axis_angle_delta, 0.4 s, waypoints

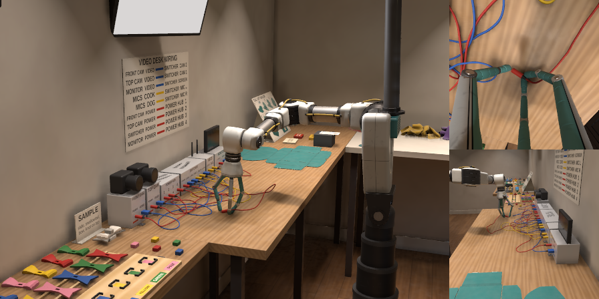R 557 40 13, 7 -2 -100, -98 19 -7, 23, tips 0 -40 199, 6 3 200, -6 3 200. Base. Camera -151 1937 717, 35 -91 -22, -93 -36 0

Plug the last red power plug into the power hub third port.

position: 0.5 -0.1 0.3; rotation: -0.16 -0.98 0.10 31.4; gripper: 2.2; thumb: 0.0 0.0 0.0; index: 0.0 0.0 0.0; middle: 0.0 -0.1 -0.1
base: 0.0 0.0 0.0
